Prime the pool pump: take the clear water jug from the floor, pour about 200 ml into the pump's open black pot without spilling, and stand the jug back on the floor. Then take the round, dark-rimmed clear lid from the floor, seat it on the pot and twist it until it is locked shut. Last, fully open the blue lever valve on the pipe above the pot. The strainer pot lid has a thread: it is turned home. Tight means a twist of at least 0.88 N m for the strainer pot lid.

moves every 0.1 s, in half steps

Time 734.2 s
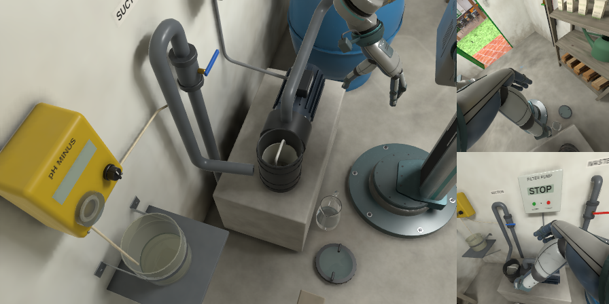C559 R616670511459568439414494551093t515490622i521603619m504605623r487605619l472601598e684689594 L564686394480598492410484540093t515510622i521397619m504395623r487394619l472398598e627644449

hold
Lt500502500i500498499m500499500
Lt500509498i500490495m500494497r500497499l500499500
Lt498518493i500480488m500485491r500491495l499494496
Lt500522487i500475482m500479485r500480487l499489492
Lt502519486i500484486m500480485r500480485l498483485
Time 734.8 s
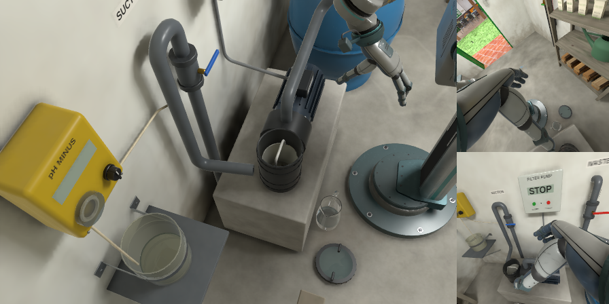C559 R616670511459568439414494551093t515490622i521603619m504605623r487605619l472601598e684689594 L564686394480598492410484540093t514530614i521374606m504378612r487381612l471391593e627644449

Lt500510489m500489490r500485487l498485484
Lt500504494i500498496m500493493r500494494
Lr500495495
Lt500499500i500501500m501500500r500499499
L498506497500502500500t500492507i500512510m500512510r500512510l503509510
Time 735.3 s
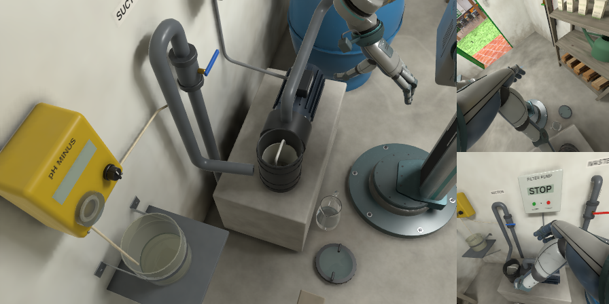C559 R616670511459568439414494551093t515490622i521603619m504605623r487605619l472601598e684689594 L564686394480598492410484541093t515536605i521371600m504369604r487369601l469378579e627644449

L494514490502504499500t500489509r500512510
L488530477504510495500t500488508i500511509m500512509r500508507l501504505
L479548463505516492500t500492505i500504504m500505504r500504503l501503503
L472570451507522493500i500502502
L468586445510526494500i500501501m500501501r500502501e464500454
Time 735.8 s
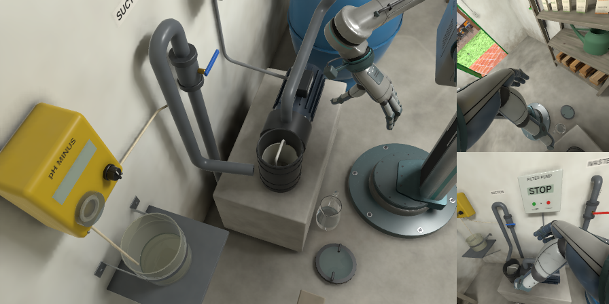C559 R616670511459568439414494551093t515490622i521603619m504605623r487605619l472601598e684689594 L559699385484599500416486552093t515523617i521383611m504382615r487382612l472387589e623644442

L467598443511528495500i500502501e462504451
L466606446511530498500t500498501i500504502m500503501e462506443
L466612450513530501500t500501499i500501500m500499500e465510440
L468614456512528504500t500500499i500499499m500499500e466512439
L469614463511526507500t500501499i500498499m500499500e470516436
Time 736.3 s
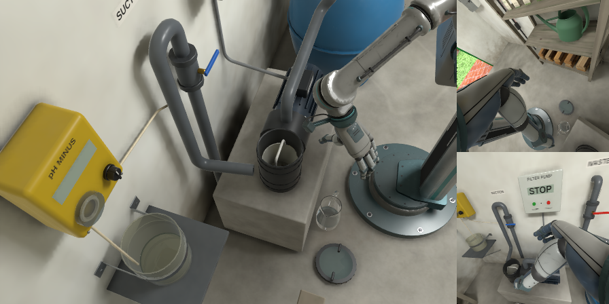C559 R616670511459568439414494551093t515490622i521603619m504605623r487605619l472601598e684689594 L550729373487598516433479571093t514522616i521385612m504382615r487382612l472387590e612646426

L473616468512524511500e471520435
L476618473513524513500e473524434
L476622477514524515500e472528433
L478624483513522518500e475534430
L480624487513522520500e478540427
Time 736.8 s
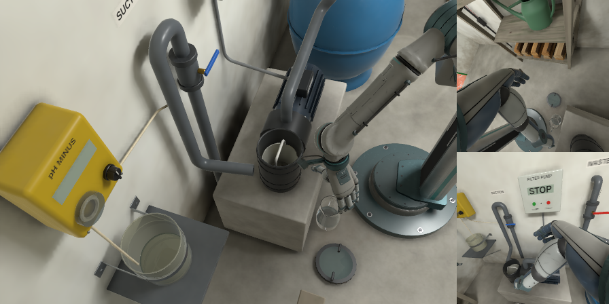C559 R616670511459568439414494551093t515490622i521603619m504605623r487605619l472601598e684689594 L543762367480592533453462580093t515522616i521384611m504383616r487382612l472387590e603654407

L484622489513520525500e489546415
L485626495514520529500e495556409
L488624503513520532500
L491626508513520536500
L495624510512518542500
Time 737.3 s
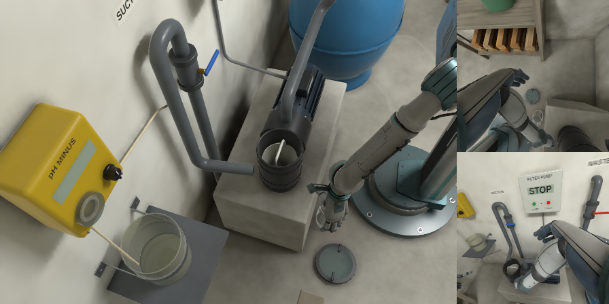C559 R616670511459568439414494551093t515490622i521603619m504605623r487605619l472601598e684689594 L539795368463579550483442580093t515522616i521384611m504383616r487382612l472387590e601671384

L501616516511518547500
L508602521510516550500
L515588524509514551500
L522572524505514553500
L529554524502514553500
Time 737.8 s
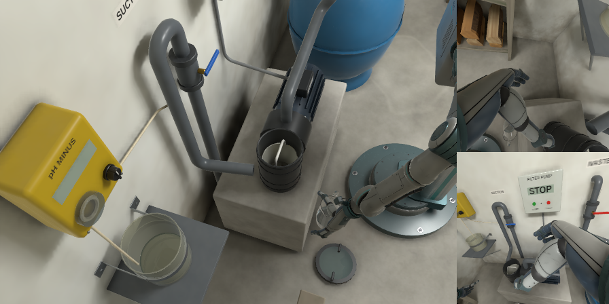C559 R616670511459568439414494551093t515490622i521603619m504605623r487605619l472601598e684689594 L541818374441551562524438574093t515522616i521384611m504383616r487382612l472387590e608698364

L541544531501514554500
L548532536498512553500
L560522543497514552500
L569514549495516553500
L578508557494516551500
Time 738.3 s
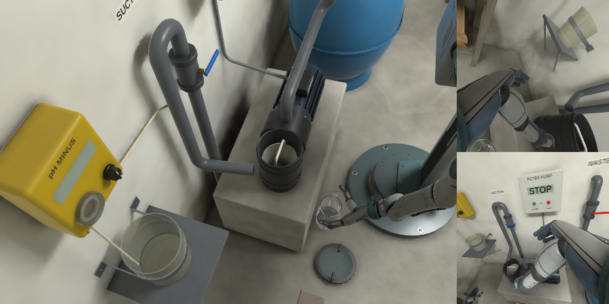C559 R616670511459568439414494551093t515490622i521603619m504605623r487605619l472601598e684689594 L555823385432521570560461570093t515523616i521384611m504383616r487382612l472387590e626723357

L590504564494518551500
L593500569494520546500
L595498573495520541500
L586496566496518535500
L572496554496516528500
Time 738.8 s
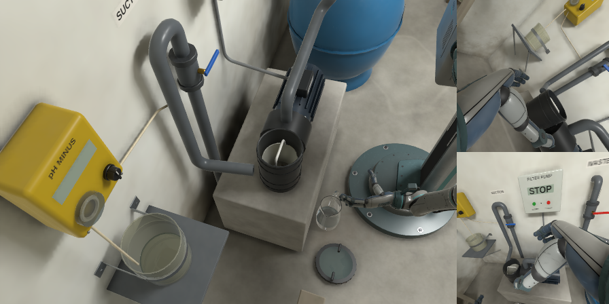C559 R616670511459568439414494551093t515490622i521603619m504605623r487605619l472601598e684689594 L580822403440500580580493560093t515523616i521384611m504383616r487382612l472387590e643742360

L552496541498512520500
L533498526499508513500
L517500513
hold
L501500502
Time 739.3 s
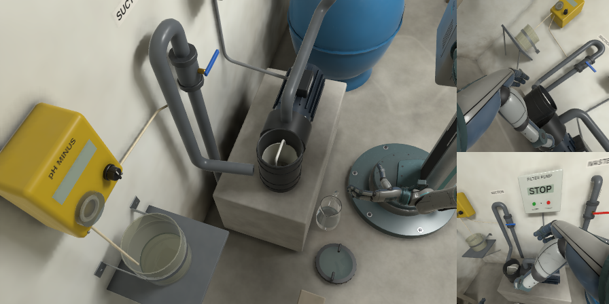C559 R616670511459568439414494551093t515490622i521603619m504605623r487605619l472601598e684689594 L586821408444497583583500556093t515523616i521384611m504383616r487382612l472387590e647746362

hold
hold
R500502500 L500504500
R500510500e500508500 L500510500e496510500
R500518500e500518500 L500518500e494518499
R500528500e500528500 L499526498e497528499
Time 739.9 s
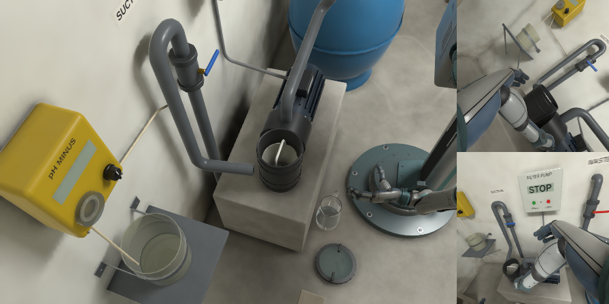C559 R616673511459568439414494551093t515490622i521603619m504605623r487605619l472601598e684691594 L586825408444497583583500556093t515523616i521384611m504383616r487382612l472387590e647748363

R500534500e500536500 L500534500e500536500
R500542500e500542500 L500542500e501544502
R500550500e501546502 L500550500e503550505
R500548500e503544501 L500548500e501548506
R500542500e503540501 L500542500e499542503
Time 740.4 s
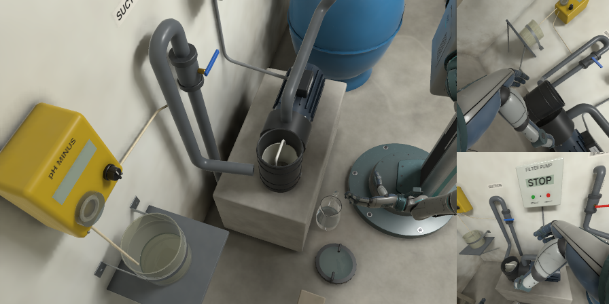C559 R616685511459568439414494551093t515490622i521603619m504605623r487605619l472601598e684702595 L586837408444496583583500556093t515523616i521384611m504383616r487382612l472387590e647760363

R500540500e500540500 L500540500e500540500
R500538500e500540500 L500538500e500540500
R500538500e500538500 L500538500e499538498
R500538500e500540500 L500540500e500540500
R500538500e500538500 L500538500e499538498
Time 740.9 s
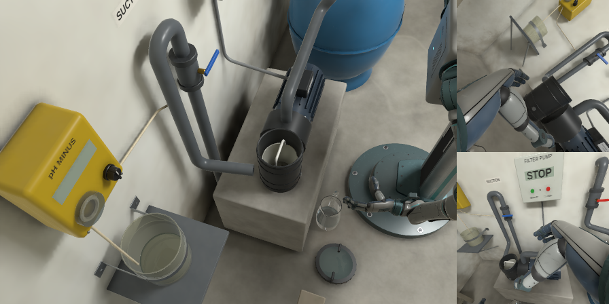C559 R616696511459568439414494551093t515490622i521603619m504605623r487605619l472601598e684714595 L586848408444496583583500556093t515523616i521384611m504383616r487382612l472387590e647771363

R500540500e500540500 L500540500e500540500
R500540500e500540500 L500540500e500540500
R500538500e500540500 L500538500e499540498
R500540500e500540500 L500540500e499540498
R500542500e500542500 L500542500e501544502
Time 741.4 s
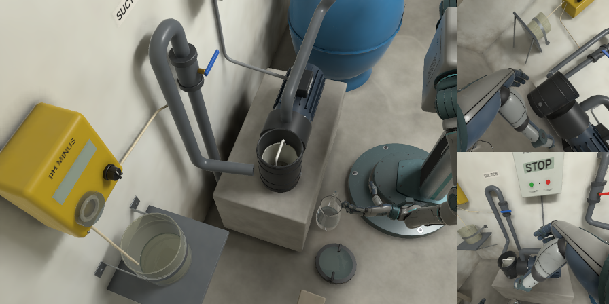C559 R616708511459568439414494551093t515490622i521603619m504605623r487605619l472601598e684725595 L586859408444497583583500556093t515523616i521384611m504383616r487382612l472387590e647782363

R500540500e498540501 L500540500e500540500
R500540500e500542500 L500540500e500540500
R500540500e500540500 L500540500e500542500
R500542500e500542500 L500542500e500542500
R500542500e500542500 L500542500e500542500
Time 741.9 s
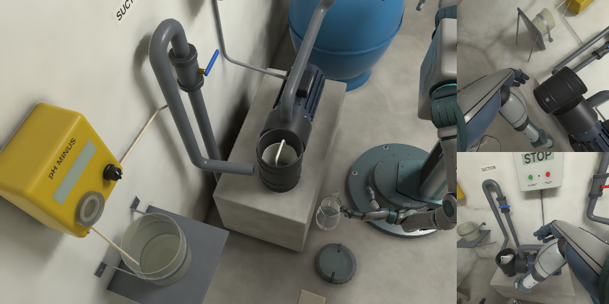C559 R616719511459568439414494551093t515490622i521603619m504605623r487605619l472601598e684736595 L586870408444497583583500556093t515523616i521384611m504383616r487382612l472387590e647793363

R500542500e500542500 L500542500e500542500
R500540500e500542500 L500540500e500542500
R500540500e500540500 L500540500e499540498
R500542500e500542500 L500542500e498542501
R500540500e500540500 L500540500e500540500
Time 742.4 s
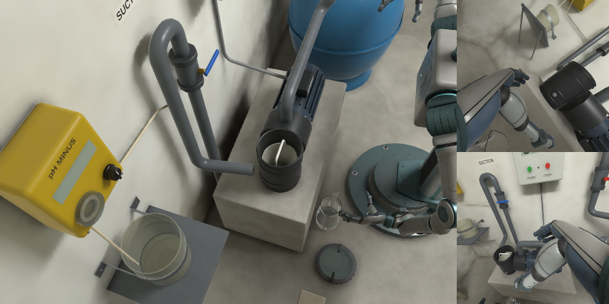C559 R616730511459568439414494551093t515490622i521603619m504605623r487605619l472601598e684747595 L586882408444497583583500556093t515523616i521384611m504383616r487382612l472387590e647805363

R500534500e497536499 L500534500e498536497
R500524500e496530498 L500524500e496526493
R500516500e497518499 L500514500e497516495
L500506500
hold
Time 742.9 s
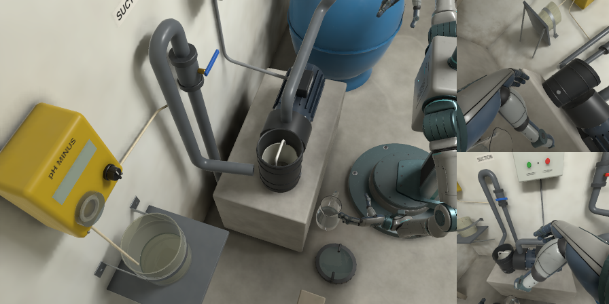C559 R616735511459568439414494551093t515490622i521603619m504605623r487605619l472601598e684754594 L586886408444497583583500556093t515523616i521384611m504383616r487382612l472387590e646810362

hold
L500502500
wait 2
R500506500 L500506500
R500514500e500514500 L500514500e500516500
R500522500e500524500 L500522500e499524498
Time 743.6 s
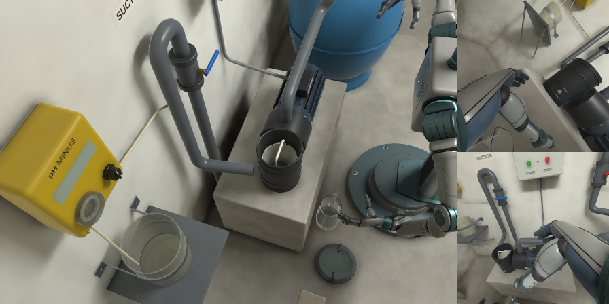C559 R616737511459568439414494551093t515490622i521603619m504605623r487605619l472601598e684755594 L586889408444497583583500556093t515523616i521384611m504383616r487382612l472387590e647812363

R500530500e499532498 L500530500e499532498
R500538500e500538500 L500538500e500540500
R500546500e501544502 L500546500e502548503
R500552500e504548502 L500552500e503552508
R500550500e503546501 L500550500e501548506
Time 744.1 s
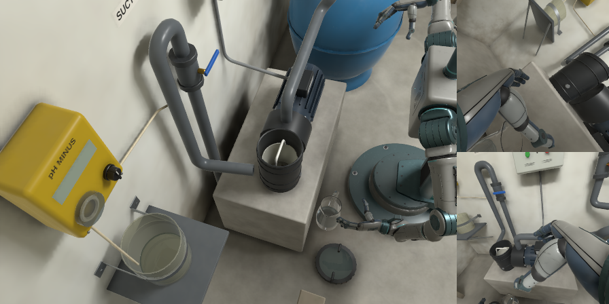C559 R616749511459568439414494551093t515490622i521603619m504605623r487605619l472601598e684766595 L586901408444496583583500556093t515523616i521384611m504383616r487382612l472387590e647823363

R500542500e500540500 L500542500e501542502
R500536500e500536500 L500536500e499536498
R500534500e499536498 L500534500e499536498
R500538500e500538500 L500538500e500540500
R500540500e500538500 L500540500e500540500
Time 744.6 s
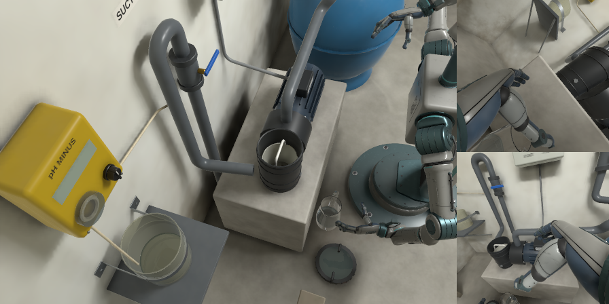C559 R616760511459568439414494551093t515490622i521603619m504605623r487605619l472601598e684777595 L586911408444496583583500556093t515523616i521384611m504383616r487382612l472387590e647834363

R500536500e500538500 L500538500e500538500
R500540500e500540500 L500540500e500540500
R500540500e500540500 L500540500e500540500
R500538500e500540500 L500538500e500540500
R500540500e500540500 L500540500e500540500
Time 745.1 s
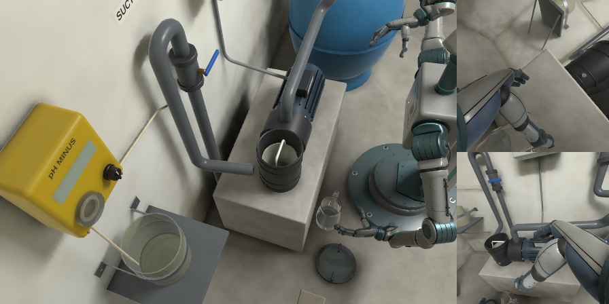C559 R616771511459568439414494551093t515490622i521603619m504605623r487605619l472601598e684788595 L586922408444496583583500556093t515523616i521384611m504383616r487382612l472387590e647845363

R500540500e500540500 L500540500e500540500
R498540501e500540500 L500540500e500540500
R500538500e500538500 L500538500e499540498
R500540500e500540500 L500540500e499540498
R500542500e500542500 L500542500e500542500
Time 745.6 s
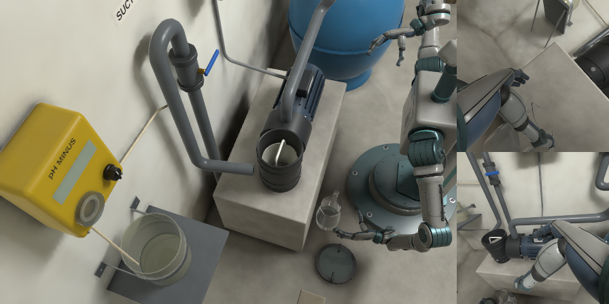C559 R616782511459568439414494551093t515490622i521603619m504605623r487605619l472601598e684799595 L586933408444497583583500556093t515523616i521384611m504383616r487382612l472387590e647856363

R500542500e500542500 L500542500e500542500
R500542500e500542500 L500542500e500542500
R500542500e500542500 L500542500e500544500
R500542500e500542500 L500542500e500542500
R500540500e500542500 L500540500e500542500
